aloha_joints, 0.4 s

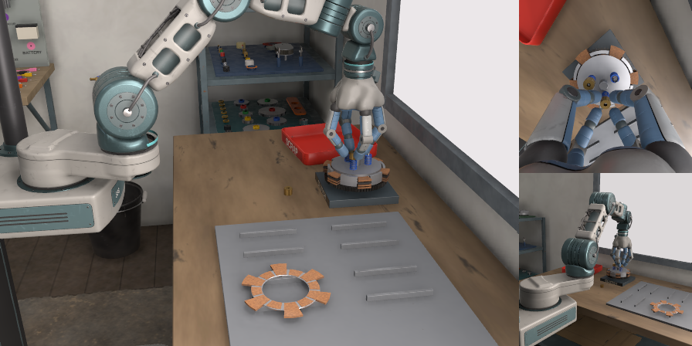R joints 21 -31 38 75 0 68 92, 675 22 115, 0 0 -100, 13 -99 0, 26, tips 0 -23 157, 22 0 157, 0 23 157, -22 0 157. Torso joints 534. Base. Camera 355 -1121 582, 9 91 -41, 99 -11 -2
[0.364, -0.541, 0.655, 1.305, 0.006, 1.183, 1.607, 0.16, 0.000, -0.023, 0.157, 0.022, 0.000, 0.157, 0.000, 0.023, 0.157, -0.022, 0.000, 0.157, 0.534, 0.000, 0.000, 0.000]

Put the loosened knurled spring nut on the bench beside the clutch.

[0.288, -0.441, 0.636, 1.347, 0.003, 1.162, 2.561, 0.16, 0.000, -0.023, 0.157, 0.022, 0.000, 0.157, 0.000, 0.023, 0.157, -0.022, 0.000, 0.157, 0.535, 0.000, 0.000, 0.000]
